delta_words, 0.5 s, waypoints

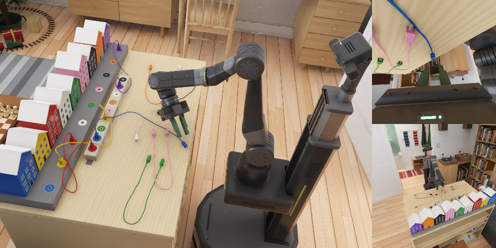R 64 1043 1007, 41 64 -65, 85 0 53, 24. Base. Camera 1962, 5 70 71, 100 -7 0

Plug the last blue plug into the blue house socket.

R right 7 down 36 near 13 B500500500
